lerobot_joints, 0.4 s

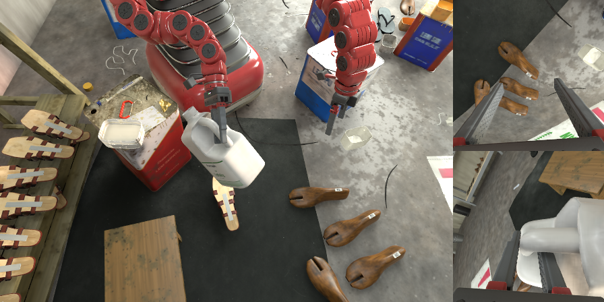R joints -13 -5 29 32 -1 -26 -43, 581 -282 464, 76 -42 -50, -62 -19 -76, 24. L joints 22 20 -20 5 -20 -25 31, 700 86 377, 19 -3 -98, -27 96 -8, 80. Torso joints 313. Camera 912 -485 1102, -40 27 -88, 57 82 -1
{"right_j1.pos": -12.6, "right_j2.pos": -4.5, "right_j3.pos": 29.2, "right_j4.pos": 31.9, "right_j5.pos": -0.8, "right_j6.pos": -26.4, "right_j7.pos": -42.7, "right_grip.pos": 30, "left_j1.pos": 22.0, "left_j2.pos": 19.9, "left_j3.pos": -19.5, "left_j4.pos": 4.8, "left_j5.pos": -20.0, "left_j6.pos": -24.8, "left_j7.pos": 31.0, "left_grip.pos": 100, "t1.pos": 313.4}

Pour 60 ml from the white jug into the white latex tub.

{"right_j1.pos": 4.0, "right_j2.pos": -2.7, "right_j3.pos": 27.7, "right_j4.pos": 32.7, "right_j5.pos": -3.3, "right_j6.pos": -23.8, "right_j7.pos": -43.6, "right_grip.pos": 0, "left_j1.pos": 22.1, "left_j2.pos": 19.9, "left_j3.pos": -19.6, "left_j4.pos": 4.8, "left_j5.pos": -20.1, "left_j6.pos": -24.8, "left_j7.pos": 31.0, "left_grip.pos": 100, "t1.pos": 314.1}
